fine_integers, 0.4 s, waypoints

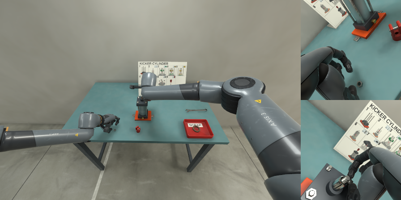R 693 27 164, 0 1 -100, 100 -1 0, 2, tips 13 31 107, 24 53 110, 6 45 63, -14 43 56. L 537 242 37, -1 0 -100, -94 34 1, 16, tips 17 -24 108, 26 -69 109, 6 -44 75, -13 -40 67. Base. Head 0 42. Camera 134 1 640, 74 0 -67, 0 -100 0
69306,2651,16379,-22259,-22099,-160,178,1267,3102,10745,2449,5349,10982,560,4512,6314,-1358,4304,5640,53728,24235,3654,17963,-25713,-73,1593,1742,-2368,10754,2596,-6870,10881,560,-4352,7520,-1308,-3997,6659,0,0,0,8,7331

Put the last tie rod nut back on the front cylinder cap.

69318,2536,16349,-22320,-22043,-176,0,2266,4802,9944,2349,3650,9676,560,4522,6316,-1349,4313,5642,53658,24137,203,18096,-25617,-62,1589,1791,-2351,10753,2585,-6874,10855,560,-4354,7487,-1314,-3996,6670,0,0,2,19,7332
